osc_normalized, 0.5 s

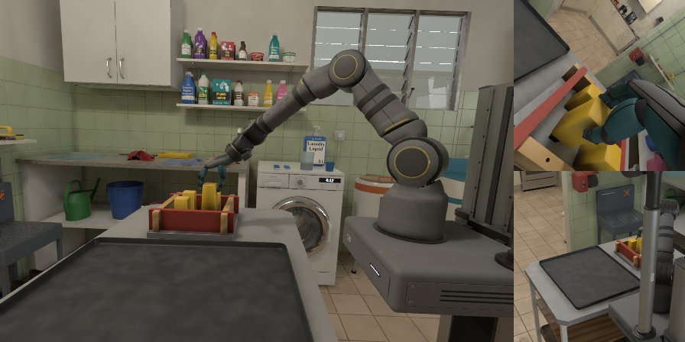R 546 -243 139, 11 -3 -99, 99 -2 11, 38, tips 11 21 105, 20 71 108, 2 71 109. Base. Camera 403 606 325, 1 -99 -15, -100 -1 4

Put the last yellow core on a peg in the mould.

[0.003, 0.010, -0.001, 0.003, 0.002, 0.003, 0.43, 0.000, 0.000, 0.000, 0.000, 0.000, 0.000, 0.000, 0.000, 0.000, 0.000, 0.000, 0.000]
